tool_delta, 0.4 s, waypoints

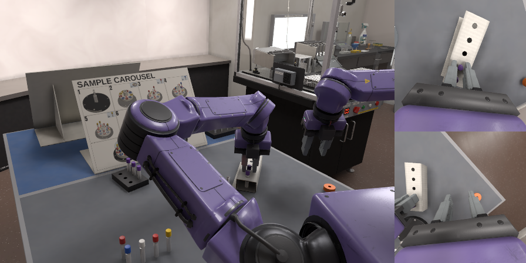R 329 388 803, 1 94 34, 100 0 -3, 39. L 157 456 825, 3 95 32, 99 0 -11, 19. Base. Camera 511, 0 39 92, 100 -1 0

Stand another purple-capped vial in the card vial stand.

R500500500 L506486466500500500500 B500500500
